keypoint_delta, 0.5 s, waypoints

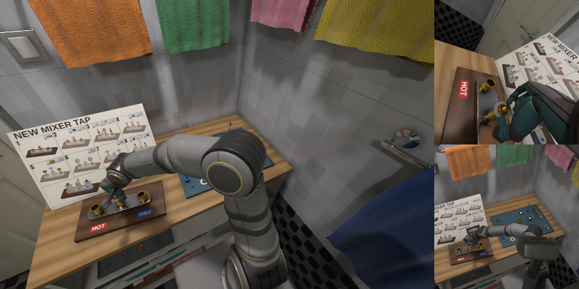R -343 536 303, -3 100 -5, -90 0 43, 16, tips 13 19 91, 14 58 92, 6 37 56. Base. Camera 624, 0 69 72, 100 0 0

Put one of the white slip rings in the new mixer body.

R500502499496499503504499499t500502499i501496498m500500500 B500500500
